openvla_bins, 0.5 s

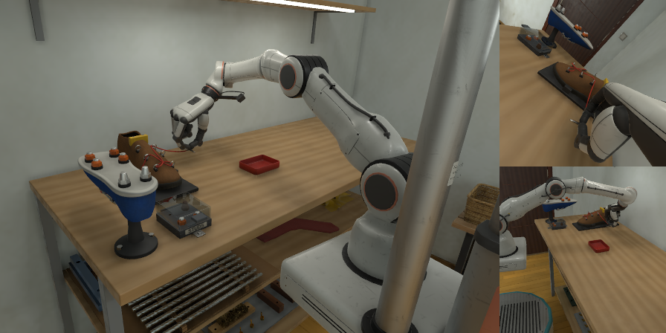R -211 -57 1162, -18 92 35, -69 13 -71, 0, tips 25 56 154, 27 75 157, 10 63 91, -14 59 82, -31 58 74. Base. Camera 445, 4 -93 -37

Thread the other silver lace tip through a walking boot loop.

138 128 137 133 128 123 0 128 128 128 128 128 128 128 128 128 128 128 128 128 128 128 128 128 128
